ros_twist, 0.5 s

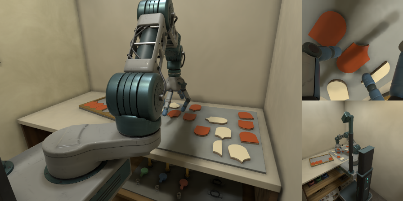R 590 -81 49, 0 1 -100, 2 100 1, 66, tips 0 -43 157, 124 0 138, 0 42 157, -124 0 138. Base. Camera -201 -356 379, 84 43 -33, 44 -90 -5

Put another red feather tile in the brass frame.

twist: {linear: {x: 0.000, y: -0.001, z: -0.044}, angular: {x: 0.00, y: 0.00, z: 0.00}}
gripper: {position: 0.059}
thumb: {thumb_x: 0.000, thumb_y: 0.005, thumb_z: 0.000}
index: {index_x: 0.000, index_y: 0.000, index_z: 0.000}
middle: {middle_x: 0.000, middle_y: -0.006, middle_z: 0.000}
ring: {ring_x: 0.000, ring_y: 0.000, ring_z: 0.000}
cmd_vel: {linear: {x: 0.000, y: 0.000}, angular: {z: 0.000}}
